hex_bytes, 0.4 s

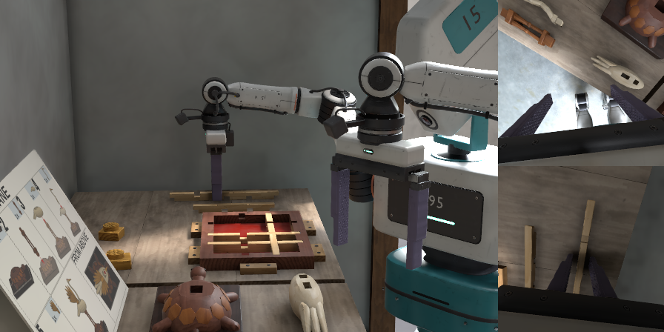R -84 545 1941, 0 100 0, -6 0 100, 36. L 187 406 1138, 0 100 0, -67 0 74, 128. Base. Camera 1342, 0 24 97, 100 1 0

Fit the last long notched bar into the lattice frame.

8018018068017FF81CFFF800800800800800800000800800800
